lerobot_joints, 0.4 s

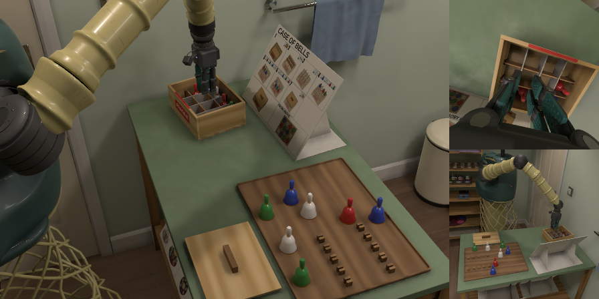R joints 118 -5 31 84 -38 -43 64, 790 92 160, 1 1 -100, 25 97 1, 23. Torso joints 736. Base. Camera -190 -1130 1125, 51 59 -62, 74 -67 -4
{"j1.pos": 118.0, "j2.pos": -4.6, "j3.pos": 31.2, "j4.pos": 84.3, "j5.pos": -38.1, "j6.pos": -43.2, "j7.pos": 64.0, "grip.pos": 21, "t1.pos": 735.9, "forward.pos": 0.0, "left.pos": 0.0, "turn_left.pos": 0.0}

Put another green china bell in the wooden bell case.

{"j1.pos": 122.1, "j2.pos": 1.7, "j3.pos": 27.2, "j4.pos": 95.5, "j5.pos": -41.0, "j6.pos": -37.6, "j7.pos": 63.3, "grip.pos": 24, "t1.pos": 736.8, "forward.pos": 0.0, "left.pos": 0.0, "turn_left.pos": 0.0}
